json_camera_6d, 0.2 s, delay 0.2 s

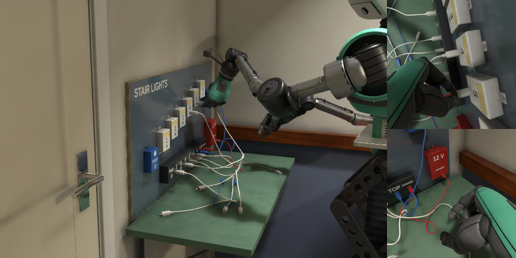R 271 18 1807, -58 81 3, -27 -23 93, 14, tips 15 27 124, 16 68 125, 6 43 74, -10 40 66, -22 39 60. L 46 -102 1767, -37 39 84, 23 -84 49, 0, tips 13 -40 124, 16 -56 127, 6 -44 66, -10 -40 58, -21 -39 53. Base. Camera 1389, 1 -97 -23
{"right": {"position": [0.271, 0.018, 1.807], "rotation": [-0.767, -0.533, -0.356, -0.272, -0.232, 0.934], "gripper": 0.014, "thumb": [0.015, 0.027, 0.124], "index": [0.016, 0.068, 0.125], "middle": [0.006, 0.043, 0.074], "ring": [-0.010, 0.040, 0.066], "little": [-0.022, 0.039, 0.060]}, "left": {"position": [0.046, -0.102, 1.767], "rotation": [-0.902, -0.374, -0.218, 0.231, -0.841, 0.488], "gripper": 0.000, "thumb": [0.013, -0.040, 0.124], "index": [0.016, -0.056, 0.127], "middle": [0.006, -0.044, 0.066], "ring": [-0.010, -0.040, 0.058], "little": [-0.021, -0.039, 0.053]}, "base": [0.000, 0.000, 0.000]}

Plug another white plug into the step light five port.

{"right": {"position": [0.269, 0.020, 1.809], "rotation": [-0.769, -0.531, -0.355, -0.272, -0.230, 0.934], "gripper": 0.014, "thumb": [0.015, 0.027, 0.124], "index": [0.015, 0.068, 0.125], "middle": [0.006, 0.043, 0.075], "ring": [-0.010, 0.040, 0.066], "little": [-0.021, 0.039, 0.060]}, "left": {"position": [0.043, -0.102, 1.768], "rotation": [-0.896, -0.382, -0.225, 0.237, -0.842, 0.484], "gripper": 0.000, "thumb": [0.016, -0.055, 0.118], "index": [0.020, -0.035, 0.118], "middle": [0.006, -0.045, 0.063], "ring": [-0.010, -0.041, 0.057], "little": [-0.021, -0.040, 0.052]}, "base": [0.000, 0.000, 0.000]}
